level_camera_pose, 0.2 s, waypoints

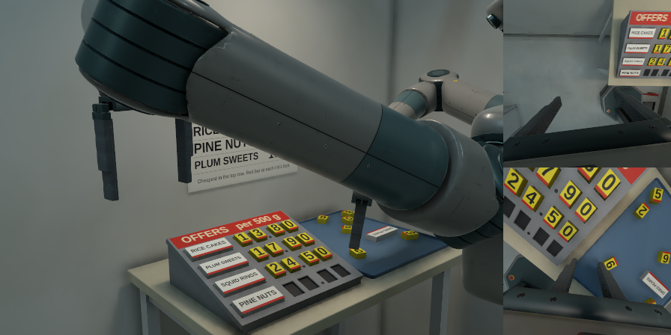R 254 426 1152, -11 99 13, 29 -9 95, 50. L -163 175 739, 0 100 0, 68 0 73, 128. Base. Camera 510, 0 20 98, 100 2 0
R564606538489599513529491595050 L459544435500600500568500573128 B500500500

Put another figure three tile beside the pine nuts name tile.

R579607554493599510551495586050
